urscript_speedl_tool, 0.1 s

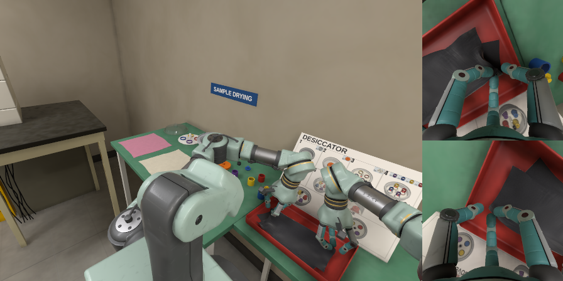R 403 574 444, 14 98 -16, -64 21 74, 13, tips 0 -27 147, 11 4 143, -4 -1 142. L 258 577 592, -14 98 15, -64 -21 74, 14, tips 0 26 147, 9 -2 142, -8 -2 142. Base. Camera 616, 1 44 90, 100 -3 0

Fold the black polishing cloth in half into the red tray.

speedl(in_tool([-0.059, 0.010, 0.028, 0.00, 0.00, 0.00]), a=5) # right
rq_move(255) # right
set_thumb([0.000, 0.000, 0.000]) # right
set_index([0.000, 0.000, 0.000]) # right
set_middle([0.000, 0.000, 0.000]) # right
speedl(in_tool([-0.046, -0.006, 0.014, 0.00, 0.00, 0.00]), a=5) # left
rq_move(255) # left
set_thumb([0.000, 0.000, 0.000]) # left
set_index([0.000, 0.000, 0.000]) # left
set_middle([0.000, 0.000, 0.000]) # left
set_base([0.000, 0.000, 0.00])
